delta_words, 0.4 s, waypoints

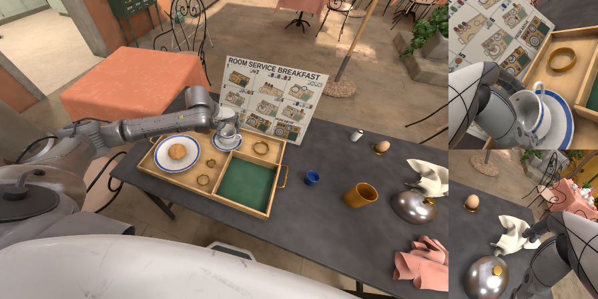R 667 451 179, 0 100 -1, 77 0 64, 104, tips 9 -10 133, 26 112 135, 7 113 135, -11 43 72. L 14 564 492, 0 100 0, -84 0 -54, 65, tips 12 -11 134, 26 -92 136, 7 -92 135, -11 -46 61. Base. Head 14 54. Camera 1458, 0 81 58, 100 0 0

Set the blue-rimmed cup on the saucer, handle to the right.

R right 0t500500500i500501500m500500500r500500500 L left 1 down 7 close 15t502472496i499513499m499514497r500500500 B500500500
